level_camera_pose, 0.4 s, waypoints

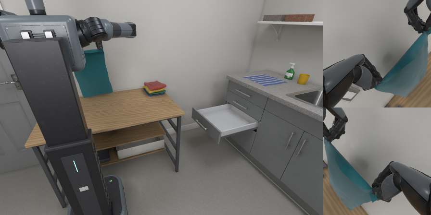R -558 233 1542, -7 99 11, -57 -13 81, 0, tips 16 33 123, 24 47 124, 6 49 125, -13 48 121. L -770 238 1462, -1 99 13, 9 13 -99, 0, tips 13 -43 122, 23 -43 122, 6 -55 126, -13 -48 121. Base. Camera 1515, -1 48 88, 100 1 0
R360558636493599511443487581000t500500500i500500500m500500500r500500500 L308559615499599513509513401000t500500500i500500500m500500500r500500500 B500500500

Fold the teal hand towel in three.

R364572625498600506443494582001t506539480i498477488m500487492 L311573605501600505510505401000t511463478i499519489m500516492
